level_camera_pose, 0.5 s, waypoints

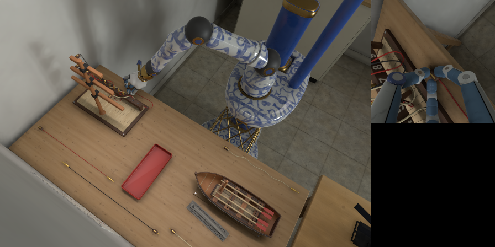R -233 1137 808, -56 82 14, 75 56 -34, 12, tips 0 -15 146, 13 3 145, -14 5 146. Base. Camera 1152, 5 88 47, 100 -6 0
R442784452444582514575556466012t500500500i500500500m500500500 B500500500

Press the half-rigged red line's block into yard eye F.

R442785452445582514575556466000t500509496i488497494m512497494
